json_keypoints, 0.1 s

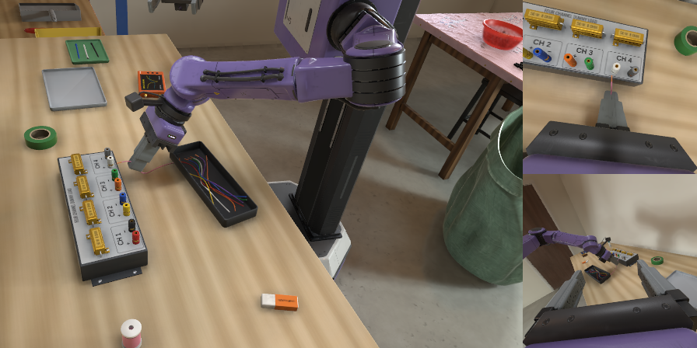R 445 -47 225, 32 94 -7, 93 -33 -15, 94. L 559 321 38, 50 8 -86, 16 -99 0, 0. Camera 605 1040 630, -32 -71 -63, -95 28 16
{"right": {"points": [406.7, -159.9, 233.4, 392.1, -27.9, 233.4, 498.5, -65.4, 216.7]}, "left": {"points": [499.3, 311.2, 141.0, 561.0, 310.9, 37.6, 557.8, 330.7, 37.6]}}

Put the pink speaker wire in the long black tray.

{"left": {"points": [503.9, 314.9, 167.9, 565.6, 314.8, 64.5, 562.4, 334.5, 64.5]}}
